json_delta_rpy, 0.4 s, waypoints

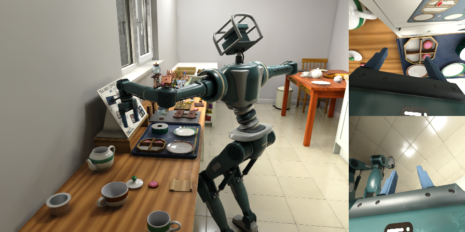R 239 -421 873, 0 0 -100, 9 -100 0, 49. L 302 571 922, -13 -7 -99, 37 -93 2, 91. Base. Camera -854 1266 1411, 71 -62 -33, -66 -75 -2

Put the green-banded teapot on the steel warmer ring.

{"right": {"position": {"x": -0.4, "y": 0.2, "z": -0.6}}, "left": {"position": {"x": -18.5, "y": 100.2, "z": 44.8}, "rotation": {"roll": 2.1, "pitch": -3.3, "yaw": 24.2}}, "base": {"forward": -0.1, "left": 0.0, "turn_left": 0.0}}
